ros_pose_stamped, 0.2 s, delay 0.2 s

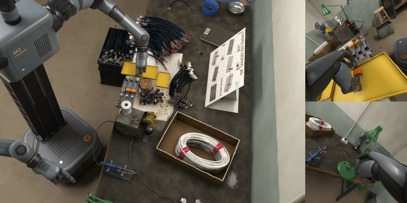R 519 -267 959, 27 5 -96, 94 19 27, 0, tips 35 77 94, 30 110 121, 6 40 64, -13 37 60. L 289 507 765, 5 -6 -100, -65 76 -8, 13, tips 17 -25 108, 26 -66 110, 6 -45 65, -13 -42 58. Base. Camera 1079 -409 2322, -32 44 -84, 76 64 4
right_pose: {position: {x: 0.5193, y: -0.2671, z: 0.9592}, orientation: {x: 0.630, y: 0.765, z: 0.105, w: 0.088}}
right_gripper: {position: 0.0000}
right_thumb: {thumb_x: 0.0355, thumb_y: 0.0773, thumb_z: 0.0944}
right_index: {index_x: 0.0295, index_y: 0.1099, index_z: 0.1209}
right_middle: {middle_x: 0.0056, middle_y: 0.0403, middle_z: 0.0642}
right_ring: {ring_x: -0.0130, ring_y: 0.0374, ring_z: 0.0596}
left_pose: {position: {x: 0.2891, y: 0.5066, z: 0.7652}, orientation: {x: -0.346, y: 0.937, z: -0.037, w: 0.012}}
left_gripper: {position: 0.0134}
left_thumb: {thumb_x: 0.0169, thumb_y: -0.0254, thumb_z: 0.1079}
left_index: {index_x: 0.0257, index_y: -0.0661, index_z: 0.1098}
left_middle: {middle_x: 0.0056, middle_y: -0.0446, middle_z: 0.0654}
left_ring: {ring_x: -0.0135, ring_y: -0.0422, ring_z: 0.0582}
base: {forward: 0.0000, left: 0.0000, turn_left: 0.000}

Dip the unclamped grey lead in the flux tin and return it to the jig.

right_pose: {position: {x: 0.5193, y: -0.2672, z: 0.9592}, orientation: {x: 0.630, y: 0.765, z: 0.105, w: 0.088}}
right_thumb: {thumb_x: 0.0352, thumb_y: 0.0775, thumb_z: 0.0948}
right_index: {index_x: 0.0295, index_y: 0.1093, index_z: 0.1205}
right_middle: {middle_x: 0.0056, middle_y: 0.0407, middle_z: 0.0647}
right_ring: {ring_x: -0.0128, ring_y: 0.0371, ring_z: 0.0596}
left_pose: {position: {x: 0.2892, y: 0.5067, z: 0.7751}, orientation: {x: -0.346, y: 0.937, z: -0.037, w: 0.013}}
left_gripper: {position: 0.0125}
left_thumb: {thumb_x: 0.0174, thumb_y: -0.0266, thumb_z: 0.1079}
left_index: {index_x: 0.0257, index_y: -0.0661, index_z: 0.1088}
left_middle: {middle_x: 0.0056, middle_y: -0.0443, middle_z: 0.0737}
left_ring: {ring_x: -0.0134, ring_y: -0.0410, ring_z: 0.0655}
